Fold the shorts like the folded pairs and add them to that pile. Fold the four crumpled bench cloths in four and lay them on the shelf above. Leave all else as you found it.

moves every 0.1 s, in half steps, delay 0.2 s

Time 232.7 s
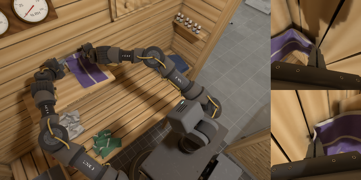C558 R420672434442547566528588462003e522631383 L395670411508537593472412537002e423650290

R517508494 L515512495497500499500
R532522488498500496500 L532524488496500497500
R542528486496500496500 L540530482496500497500
R542528481 L542530481496500497500
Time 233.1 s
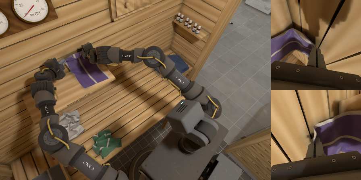C558 R421672433442547566528588462003e523631383 L396670411508537592472412538002e423650290

R538528478496500497500 L540530478496500496500
R536532478496500496500 L537532475494500496500
R531532473494500496500e516490510 L530534471494502496500e486502467
R528532470494500496500 L527536469494502496500e486502467
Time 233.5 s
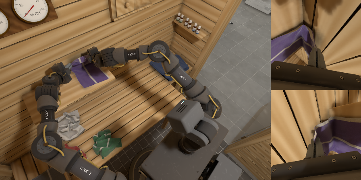C558 R429678430443550565530587460003e528628389 L404676407508540591469414540002e419652283

R527532469496500496500 L526534467496500496500
R526532467495500494500 L528534466496500496500
R526534467495500494500 L526534467496500496500
R524534468494500496500 L526536467494500496500
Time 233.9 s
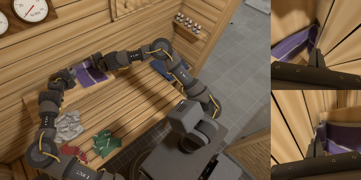C558 R435684424444554563532584457003e531627390 L410683401509543590467416544002e415653276

R525532470494500496500 L524536468494500496500
R525532470494500496500 L526534467494500496500
R525530470495500494500 L525532470496502496500
R523528470493500495500 L521528471493502495500
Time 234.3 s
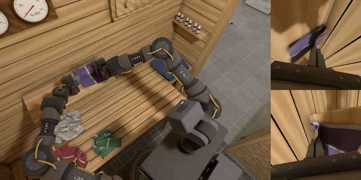C558 R439691418445558561535581454003e532627392 L415690394510546588465419546002e413656270

R520524472493500495500 L521526474493500495500
R519524475493500495500e498498496 L521526476493500495500
R519524475493500495500 L520526477493500495500e497496486
R518522478493500495500 L520524477493500495500e497496486
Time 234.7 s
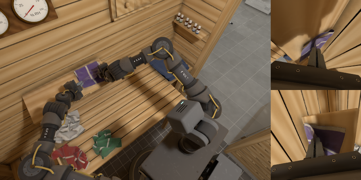C558 R444696412447562558537578450003e532628392 L419696389512549586463422550002e411657266

R512514485 L512514483494500496500
L505506493
R502502499499500498500
R500500500
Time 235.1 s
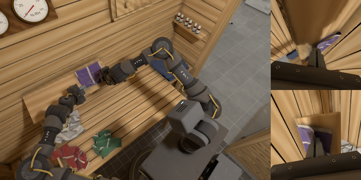C558 R447700408449566555540575447003e532627392 L422701384514552584460425553002e411657263

hold
hold
hold
hold
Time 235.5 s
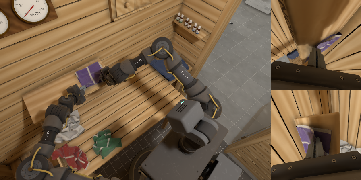C558 R447701407450567555540574447003e532627392 L422701384514553584460426554002e411657263

R502498499 L502500499
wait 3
R507500496 L501500497
R513502496 L503500496
R517504494 L504500496
R517504494 L504500496
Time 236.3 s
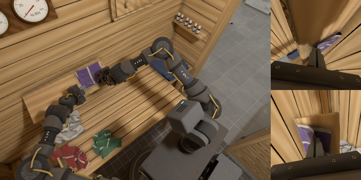C558 R448700407450567555540574447003e532627392 L423701384514553584460426554002e411657263

R517504494 L504502496
R515504495
R510502497
L502500499
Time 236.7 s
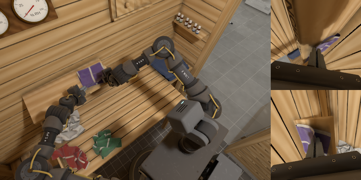C558 R451701406450567555540574447003e533627393 L423701383514553584460426554002e410657262

hold
hold
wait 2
R501498502500500500510 L498498501500500500510
R499496503500500500512 L496494502500500500512
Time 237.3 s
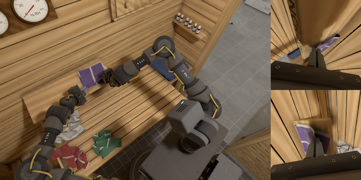C558 R452701405450567555540574447003e534626393 L424701383514553584460426554002e410657262

R498494505 L497494504
R497494504500500500510 L498494505500500500508
R497494504 L498494505
R497496504 L499496503
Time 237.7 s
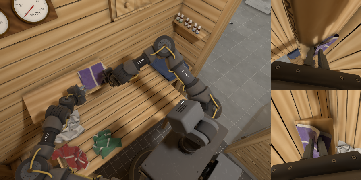C558 R452701406450567555540574447021e534626393 L423700384514553584460426553020e410657263

L499496503
R500498500 L500496500
R507498492 L504498489
R513496482 L508498480
